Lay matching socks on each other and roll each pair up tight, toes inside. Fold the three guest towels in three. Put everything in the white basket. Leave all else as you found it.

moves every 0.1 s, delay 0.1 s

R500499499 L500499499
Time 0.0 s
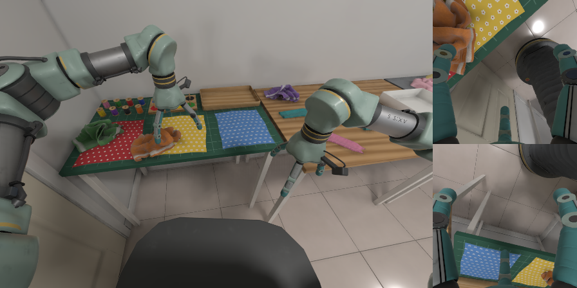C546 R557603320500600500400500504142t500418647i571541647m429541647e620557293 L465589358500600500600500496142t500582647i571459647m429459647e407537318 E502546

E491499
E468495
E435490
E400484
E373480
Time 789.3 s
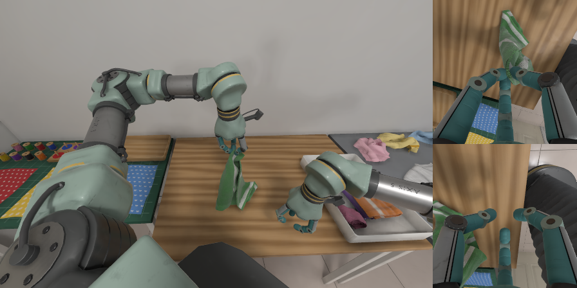C539 R563626315495600505452502412030t500477647i520512647m480511647e616555265 L516589356513598516573501432003t500517647i505500649m495498649e439539353 E537539

L482512497499501498500
L480513497
L480514496
L481514497499500499500
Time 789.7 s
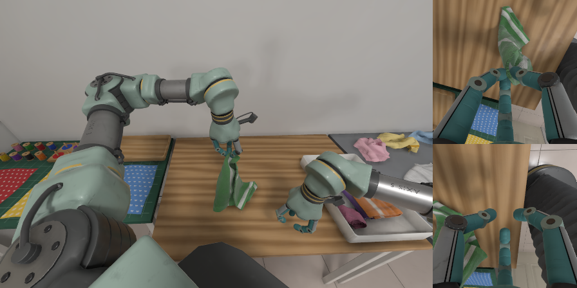C539 R562626315495600505452502412030t500477647i520512647m480511647e616555265 L512593356515598515573500431003t500517647i505500649m495498649e434542352 E537539

L481515496499500498500
L481514497
L481515496499501498500
L480514497498501498500
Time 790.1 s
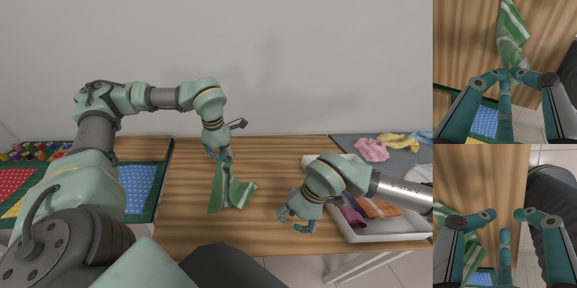C539 R563626315495600505452502412030t500477647i520512647m480511647e616555264 L506598355516598514573498431003t500517647i505500649m495498649e427546350 E537539

L481515497
L481515497498500498500
L481515497
L481515497499500498500
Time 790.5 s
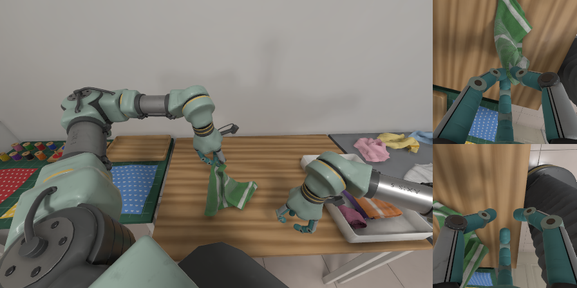C539 R559627312495600505450502413030t500477647i520512647m480511647e612555261 L498603353519598512571495429003t500517647i505500649m495498649e417550347 E537539

L481515497
L482516497499500498500
L482516497499500498500
L482516497498500498500
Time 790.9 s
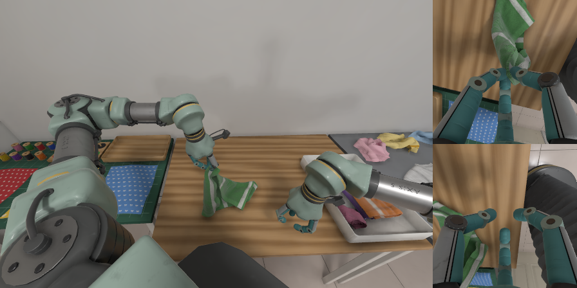C539 R559627312495600505450502413030t500477647i520512647m480511647e612555261 L492608353520597511571493429003t500517647i505500649m495498649e410552343 E537539

L482516496
L482516497499501498500
L483517497499501498500
L483517497
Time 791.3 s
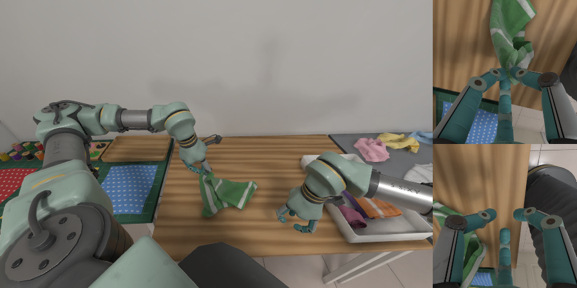C539 R559627312495600505450502413030t500477647i520512647m480511647e612555261 L487614352522597509570490430003t500517647i505500648m495498649e404554339 E537539

L483517497499500498500
L484517497499500498500
L484518497498500498500
L484518497
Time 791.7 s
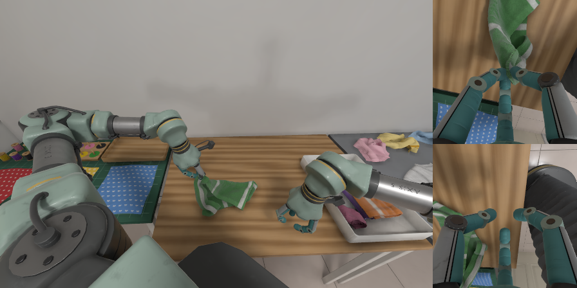C539 R559627312495600505450502413030t500477647i520512647m480511647e612555261 L482620352525597508570488429003t500517647i505500648m496498649e398556335 E537539

L485517497499500498500
L487515497499500498500
L489513498
L491510498
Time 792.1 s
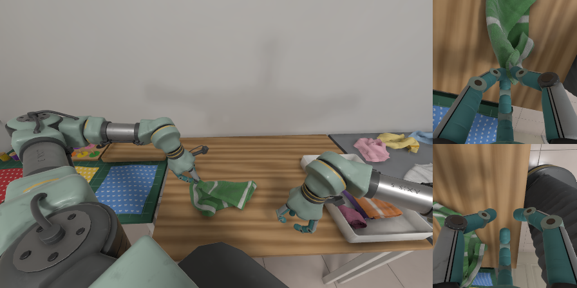C539 R559627312495600505450502413030t500477647i520512647m480511647e612555261 L477625352526596506569485429003t500517647i505500648m496498649e394557331 E537539

L494506498
hold
L499500499
hold
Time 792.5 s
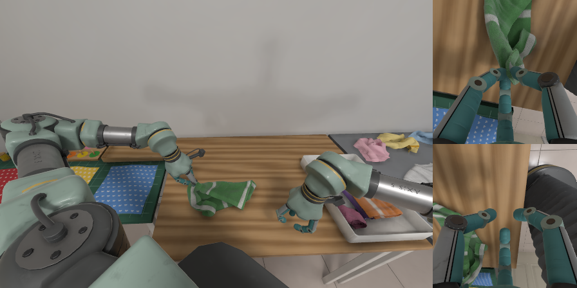C539 R560627312495600505450502413030t500477647i520512647m480511647e612555261 L475628352527596506569485430003t500517647i505500648m496498649e393557329 E537539

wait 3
R497500501501498500500
R494501504502495500500
R490503507503491500500
R487505510503488499500
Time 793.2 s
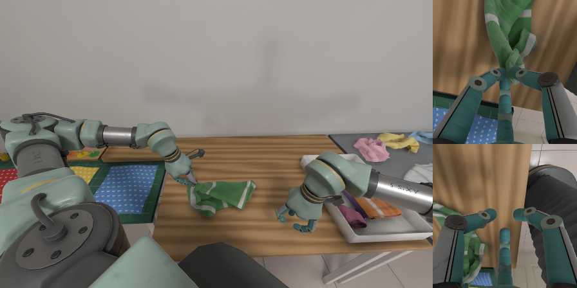C539 R559627313495600505452502412030t500477647i520512647m480511647e612555261 L475628352527596506569485430003t500517647i505500648m496498649e393557329 E537539

R484506512504485499500
R482508514504483499500
R482509516505482499500
R481509516505482499500
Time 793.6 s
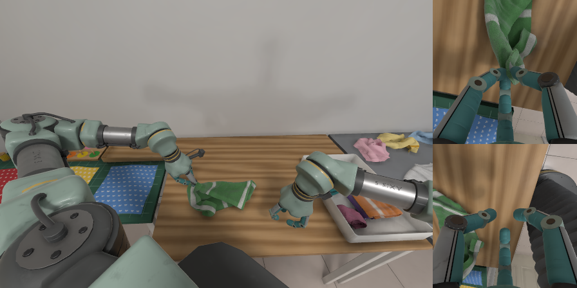C539 R554629317495600508465506407030t500477647i520512647m480511647e608556265 L475628352527596506569485430003t500517647i505500648m496498649e393557329 E537539

R481509516505482499500
R481510516505482499500
R481511516505482499500
R481511516505482499500
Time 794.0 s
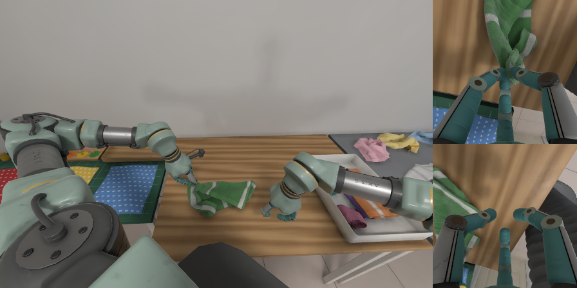C539 R549632322494599512484511402030t500477647i520512647m480511647e603558269 L475628352527596506569485430003t500517647i505500648m496498649e393557329 E537539

R481511516505484500500
R481512515505486500500
R482512516504488500500
R482513516504489499500
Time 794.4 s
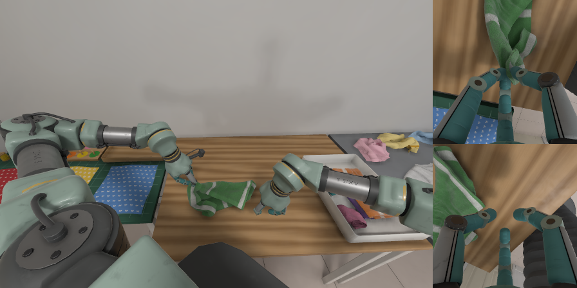C539 R543636328492598516501516401030t500477647i520512647m480511647e598561273 L475628352527596506569485430003t500517647i505500648m496498649e393557329 E537539

R482513516504489499500
R482514516504490499500
R482514516504490499500
R482515515504490499500
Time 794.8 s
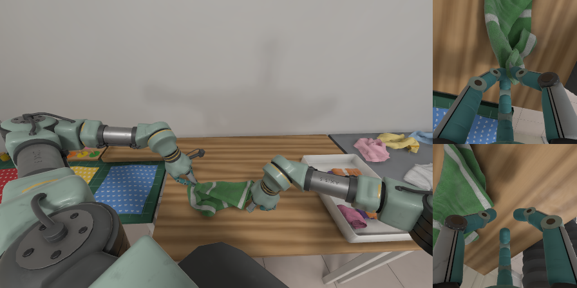C539 R537641334491598518513519403030t500477647i520512647m480511647e592564276 L475628352527596506569485430003t500517647i505500648m496498649e393557329 E537539

R482515515504490499500
R482515515504490499500
R483515515504490499500
R484514513503491500500
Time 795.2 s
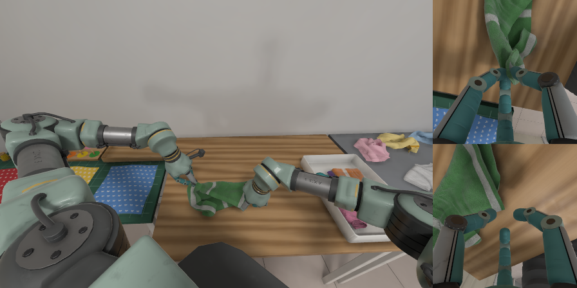C539 R532646339490597521524523406030t500477647i520512647m480511647e586568279 L475628352527596506569485430003t500517647i505500648m496498649e393557329 E537539

R487512511503493500500
R490509508502494500500
R494506505
R497502502
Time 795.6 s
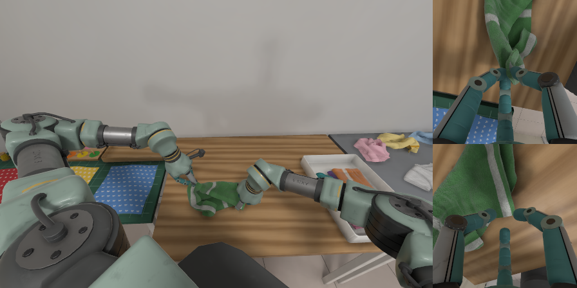C539 R528650343489597523532525409030t500477647i520512647m480511647e581572281 L475628352527596506569485430003t500517647i505500648m496498649e393557329 E537539

hold
hold
hold
Rt500490500i495497501m505497501
hold
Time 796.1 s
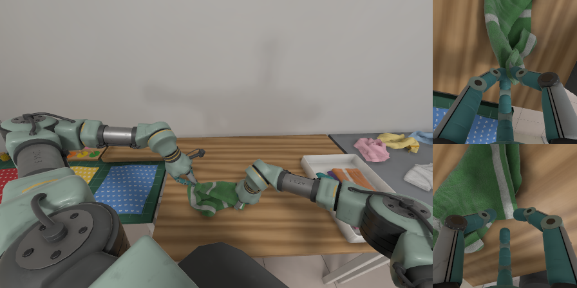C539 R527651344489597523534526409030t500477647i520512647m480511647e580572282 L475628352527596506569485430003t500517647i505500648m496498649e393557329 E537539

Rt500490500
Rt500489500i494496499m506497499
Rt500488500i494497499m506497499
Rt500488500i495497499
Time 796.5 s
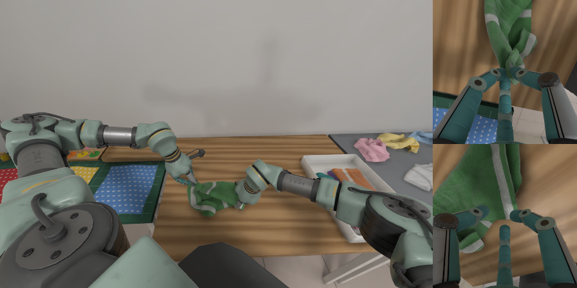C539 R527651344489597523534526409030t500463647i514508647m486508647e580572282 L475628352527596506569485430003t500517647i505500648m496498649e393557329 E537539

hold
hold
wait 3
R500500499
R500501499
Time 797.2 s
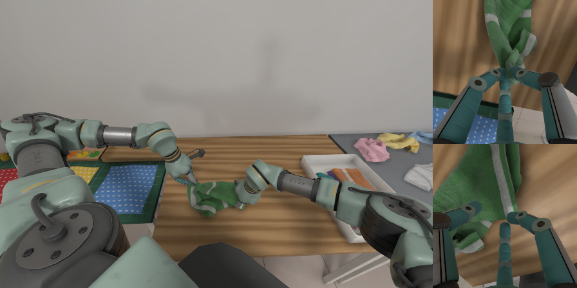C539 R527651344489597523534526409031t500454647i510506647m490506647e580572282 L475628352527596506569485430003t500517647i505500648m496498649e393557329 E537539

R500504499
R500505499
R500506499
R500506499
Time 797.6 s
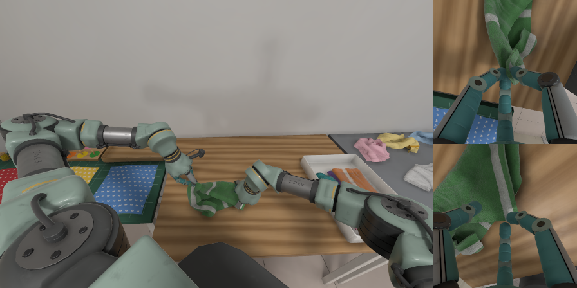C539 R527653344489597523534526409031t500454647i510506647m490506647e580573282 L475628352527596506569485430003t500517647i505500648m496498649e393557329 E537539

R501507499
R501507499
R501507499
R500506499
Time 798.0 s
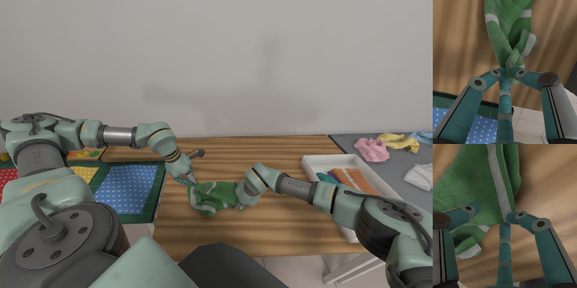C539 R527655344489597523534526409031t500454647i510506647m490506647e579575281 L475628352527596506569485430003t500517647i505500648m496498649e393557329 E537539

R500506498
R500506498
R500507499
R501507499
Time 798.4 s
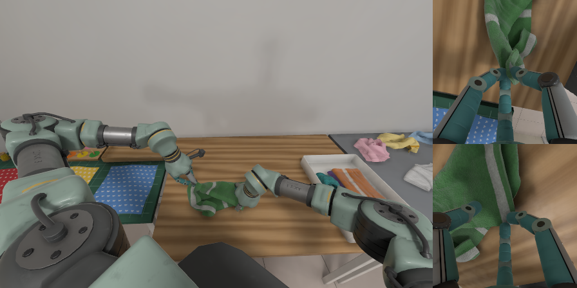C539 R527658344489597523534526409031t500454647i510506647m490506647e578577281 L475628352527596506569485430003t500517647i505500648m496498649e393557329 E537539

R501506499
R500505499
R500503499
R500502498
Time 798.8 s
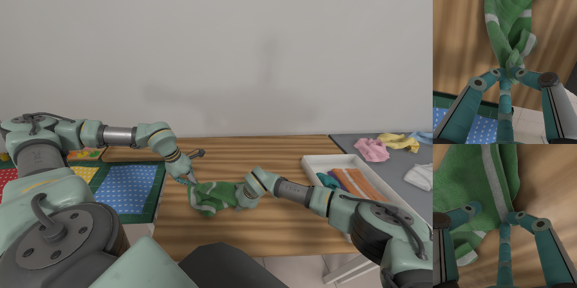C539 R527660345489597523534526409030t500454647i509505646m490506647e578578281 L475628352527596506569485430003t500517647i505500648m496498649e393557329 E537539

R500498498
hold
hold
R500499499
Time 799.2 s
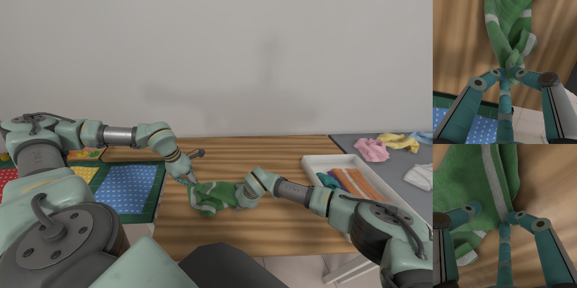C539 R527660345489597523534526409030t500454647i509505646m491505646e578578281 L475628352527596506569485430003t500517647i505500648m496498649e393557329 E537539

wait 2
R500499498
R501500497
R501500496
R502500494
R502500493
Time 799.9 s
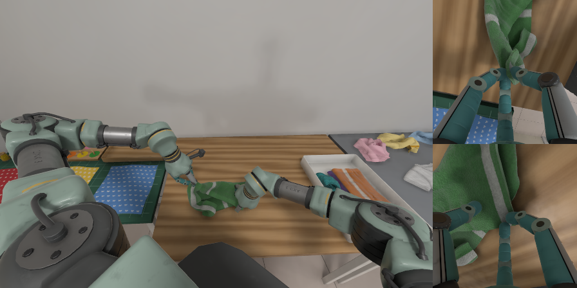C539 R527660344489597523534526409029t500454647i509505646m490505646e578578281 L475628352527596506569485430003t500517647i505500648m496498649e393557329 E537539

R503500491501500499500
R504500491
R504500490
R504500490
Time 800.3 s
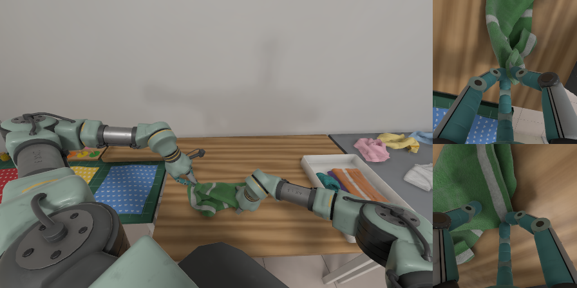C539 R528660342489597524534526410029t500454647i509504646m491505646e580578280 L475628352527596506569485430003t500517647i505500648m496498649e393557329 E537539

R504500490
R504500490i501502501
R504500490
R504500490
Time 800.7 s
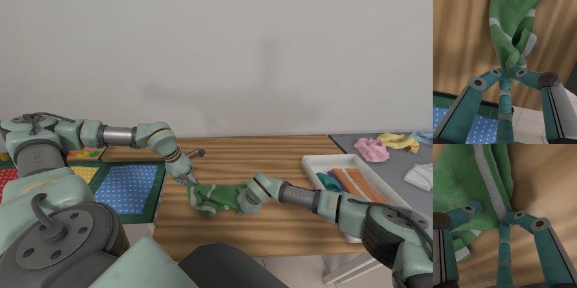C539 R529660340489596524534526410028t500454647i509504646m491505646e582578279 L475628352527596506569485430003t500517647i505500648m496498649e393557329 E537539

R504500489
R504500489
R504500490
R504500490
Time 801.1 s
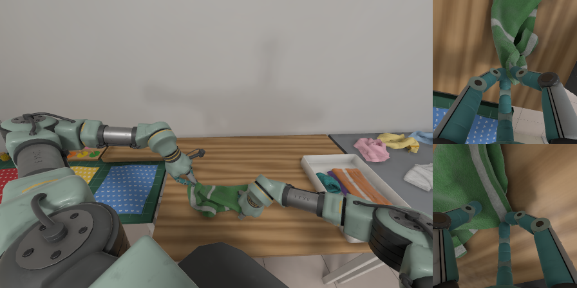C539 R530660337489596524534526410028t500454647i509504646m491504646e584578278 L475628352527596506569485430003t500517647i505500648m496498649e393557329 E537539

R504500491
R504500491
R503500492
R503500493
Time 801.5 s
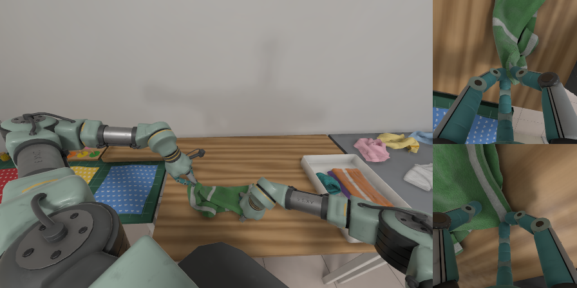C539 R531660335489596524534526410028t500454647i509504646m491504646e586578277 L475628352527596506569485430003t500517647i505500648m496498649e393557329 E537539

hold
hold
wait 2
R501500497
R502500496
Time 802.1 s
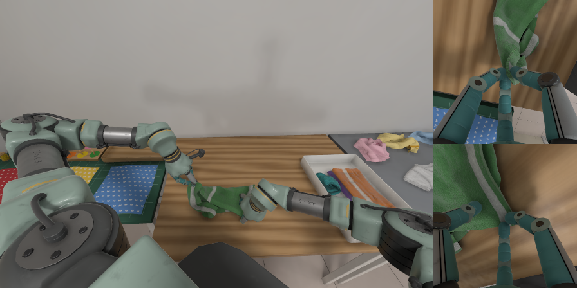C539 R531660333489596524534526410028t500453647i509504646m491504646e587578277 L475628352527596506569485430003t500517647i505500648m496498649e393557329 E537539

R503500493
R504501491
R504500489
R504500488
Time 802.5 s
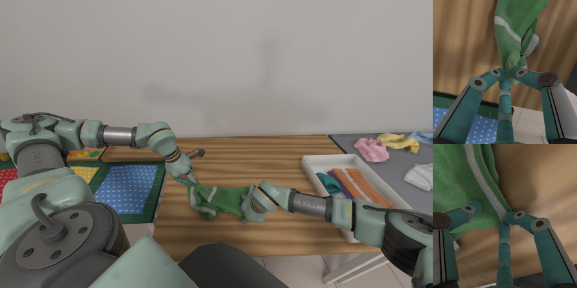C539 R532660332489596524534526410028t500453647i509503646m491504646e588577276 L475628352527596506569485430003t500517647i505500648m496498649e393557329 E537539

R504500488
R504501488
R504500489
R504500489
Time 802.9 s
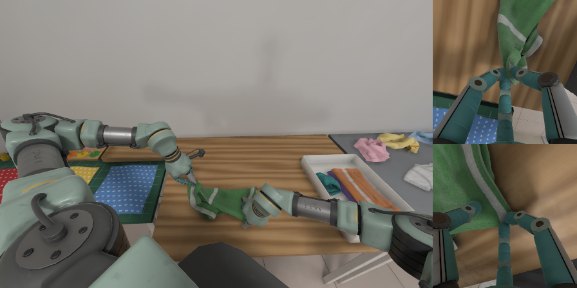C539 R533660329489596524534526410028t500453647i509503646m491504646e591577275 L475628352527596506569485430003t500517647i505500648m496498649e393557329 E537539

R504500489499501500500
R503501490
R503501491
R503500493
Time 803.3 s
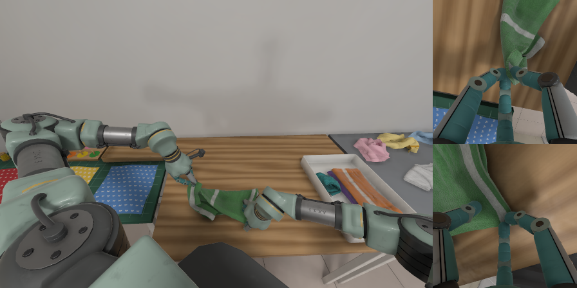C539 R533660326489597524534526409028t500453647i509503646m491504646e593577274 L475628352527596506569485430003t500517647i505500648m496498649e393557329 E537539

R502500493498500500500
R502500495495500498500
R501501496493500497500
R501501497491500496500
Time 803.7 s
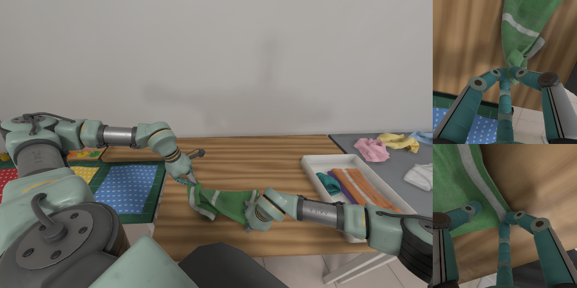C539 R534660325490597521534524409028t500453647i509503646m491504646e593577273 L475628352527596506569485430003t500517647i505500648m496498649e393557329 E537539

R501501496491500495500
R501500496490500495500
R501500496490500495500
R500500497491500495500
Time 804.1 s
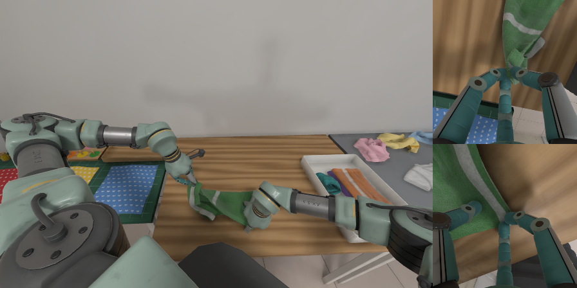C539 R534660324494599512535513407027t500453647i508503645m491504646e589575276 L475628352527596506569485430003t500517647i505500648m496498649e393557329 E537539

R500501498492500496500
R500500498493500497500
R500500498495500498500
hold
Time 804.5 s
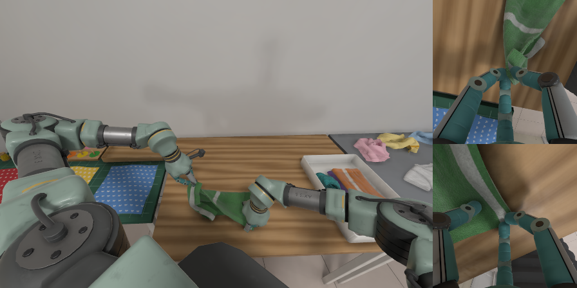C539 R534660324498600504535504406028t500453647i508503645m492504646e585573279 L475628352527596506569485430003t500517647i505500648m496498649e393557329 E537539

hold
hold
Rt500504500i498500501m502499501
R500501498t500505500i497499501m503499501
hold
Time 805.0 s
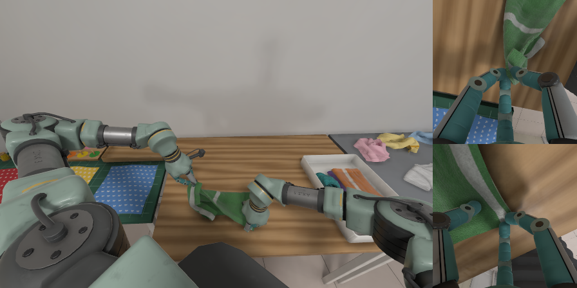C539 R534660324499600502535503406027t500453647i508504646m492504646e584573280 L475628352527596506569485430003t500517647i505500648m496498649e393557329 E537539

Rt500505500i496498500m504498500
Rt500505500i495498500m505498500
Rt500505500m505498500
Rt500505500i494498500m506497500
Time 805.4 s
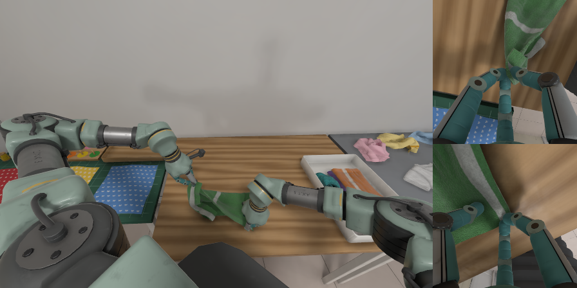C539 R534660324499600502535502406021t500457647i506502647m494503647e584573280 L475628352527596506569485430003t500517647i505500648m496498649e393557329 E537539

Rt500506500
R501502499t500506499
R501502499t500506500
Rt500506500
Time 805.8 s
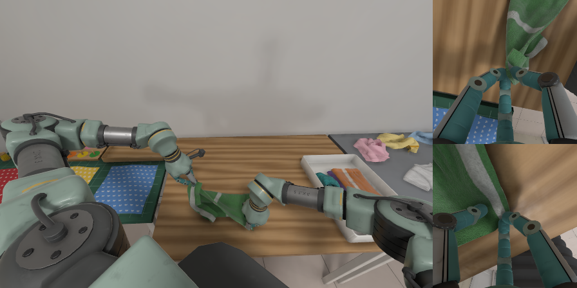C539 R534660324499600502535502406016t500463647i506500649m495501649e584572280 L475628352527596506569485430003t500517647i505500648m496498649e393557329 E537539

R500501499t500505500
Rt500506499
Rt500506499
Rt500505500
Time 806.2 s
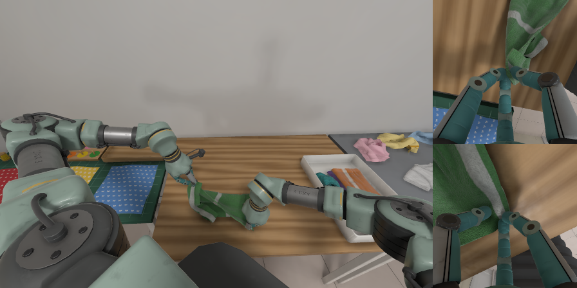C539 R534659324499600502535502406012t500470646i506500649m495501649e584572280 L475628352527596506569485430003t500517647i505500648m496498649e393557329 E537539

Rt500504500
Rt500504500
Rt500505500
Rt500505500
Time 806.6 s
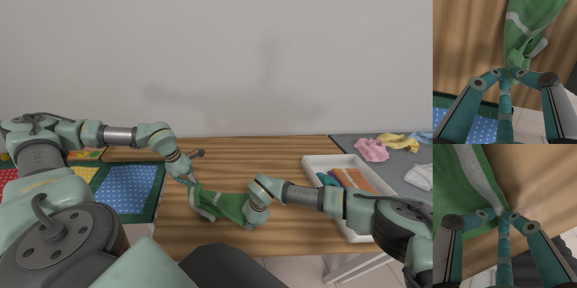C539 R534659324499600502535502406008t500475646i506500649m495501649e584572280 L475628352527596506569485430003t500517647i505500648m496498649e393557329 E537539

Rt500505500
Rt500505500
Rt500505500
Rt500505500
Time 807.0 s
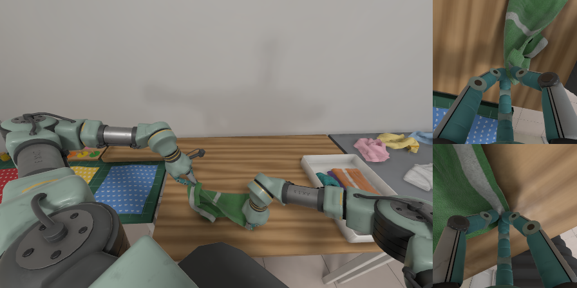C539 R534659324499600502535502406004t500481646i506500649m495501649e584572280 L475628352527596506569485430003t500517647i505500648m496498649e393557329 E537539

Rt500505500
Rt500505500
Rt500505500
Rt500505500
